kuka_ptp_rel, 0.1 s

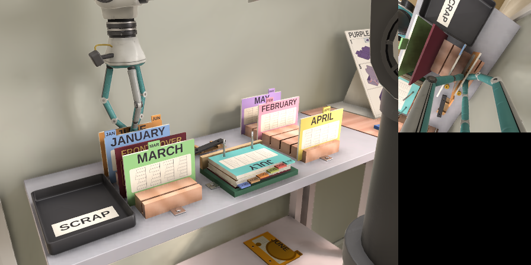R joints 56 9 -75 70 56 -86 57, 614 18 881, 0 0 -100, 100 2 0, 2, tips 0 -8 199, 6 5 199, -4 4 200. Torso joints 532. Base. Camera -93 255 1144, 81 -47 -35, -51 -86 -2

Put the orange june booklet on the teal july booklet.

PTP_REL {A1 -0.06, A2 0.13, A3 0.02, A4 0.30, A5 -0.03, A6 -0.09, A7 0.13}
GRIP(21.7)
SET_thumb({thumb_x 0.0, thumb_y 2.8, thumb_z -1.7})
SET_index({index_x -2.9, index_y -2.2, index_z -1.9})
SET_middle({middle_x 3.2, middle_y -2.2, middle_z -2.1})
